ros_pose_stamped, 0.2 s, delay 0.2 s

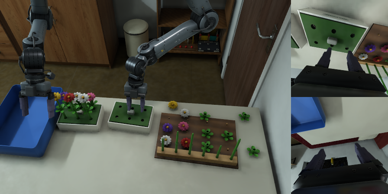R 450 -220 1042, 57 0 -82, 0 100 0, 94. L 267 117 879, 34 -2 -94, 5 100 0, 50. Base. Camera 964 294 1787, -64 -12 -76, -12 99 -5
right_pose: {position: {x: 0.4501, y: -0.2198, z: 1.0416}, orientation: {x: -0.002, y: 0.954, z: -0.001, w: 0.300}}
right_gripper: {position: 0.0940}
left_pose: {position: {x: 0.2667, y: 0.1169, z: 0.8788}, orientation: {x: 0.025, y: 0.985, z: -0.006, w: 0.172}}
left_gripper: {position: 0.0502}
base: {forward: 0.0000, left: 0.0000, turn_left: 0.000}

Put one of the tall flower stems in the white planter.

right_pose: {position: {x: 0.4499, y: -0.2194, z: 1.0415}, orientation: {x: -0.002, y: 0.954, z: -0.001, w: 0.300}}
left_pose: {position: {x: 0.2989, y: 0.2009, z: 0.9030}, orientation: {x: -0.006, y: 0.985, z: -0.001, w: 0.172}}
left_gripper: {position: 0.0302}
